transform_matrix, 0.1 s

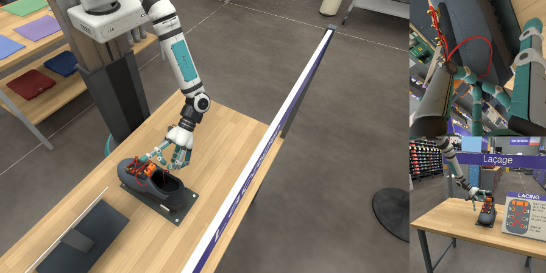R 667 -263 144, 12 -81 -58, 99 15 -1, 16, tips 0 -16 132, 108 -35 134, 10 13 133, -10 12 133, -110 -36 132. Base. Camera 1028 -482 849, -39 46 -80, 76 65 0
matrix: -0.094 0.988 0.123 0.667 0.570 0.155 -0.807 -0.263 -0.816 -0.006 -0.578 0.144; gripper: 0.016; thumb: 0.000 -0.016 0.132; index: 0.108 -0.035 0.134; middle: 0.010 0.013 0.133; ring: -0.010 0.012 0.133; little: -0.110 -0.036 0.132
base: 0.000 0.000 0.000

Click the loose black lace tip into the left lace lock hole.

matrix: -0.092 0.989 0.116 0.668 0.581 0.148 -0.800 -0.267 -0.808 -0.006 -0.589 0.139; gripper: 0.015; thumb: 0.000 -0.015 0.132; index: 0.112 -0.037 0.130; ring: -0.011 0.012 0.133; little: -0.113 -0.037 0.129
